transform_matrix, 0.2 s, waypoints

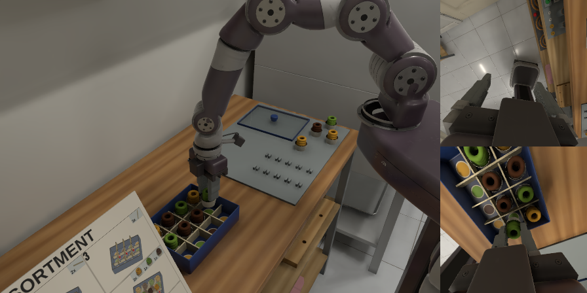R 410 -375 83, 0 0 -100, 29 -96 0, 30. L 426 231 267, 0 0 -100, 0 -100 0, 94. Base. Camera 682 311 727, -34 -75 -56, -91 40 0
right matrix: 0.957 0.290 0.003 0.410 0.290 -0.957 -0.004 -0.375 0.002 0.005 -1.000 0.083; gripper: 0.030
left matrix: 1.000 0.000 -0.002 0.426 0.000 -1.000 0.001 0.231 -0.002 -0.001 -1.000 0.267; gripper: 0.094
base: 0.000 0.000 0.000

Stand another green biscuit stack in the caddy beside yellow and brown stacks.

right matrix: 0.957 0.290 0.006 0.410 0.290 -0.957 -0.005 -0.376 0.004 0.007 -1.000 0.059; gripper: 0.024
left matrix: 1.000 0.000 -0.003 0.426 0.000 -1.000 0.001 0.231 -0.003 -0.001 -1.000 0.267
